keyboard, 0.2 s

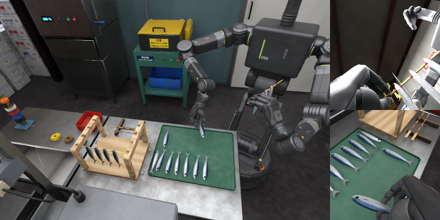R 147 791 711, 35 84 -42, -92 39 0, 7, tips 16 31 124, 15 62 125, 7 44 63, -10 41 57, -22 41 51. L 350 546 626, -49 17 85, -4 97 -22, 0, tips 16 -40 124, 21 -54 125, 4 -51 125, -13 -48 121, -28 -49 109. Base. Camera 876, -4 68 73, 100 7 0

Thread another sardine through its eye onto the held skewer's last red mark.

R> d46 r21 w13 k2 q7 l10 x7 thumb 1 4 -2 index 1 -4 -3 ring 0 1 0 L> thumb -1 0 -1 middle 0 2 -1 ring 0 1 0
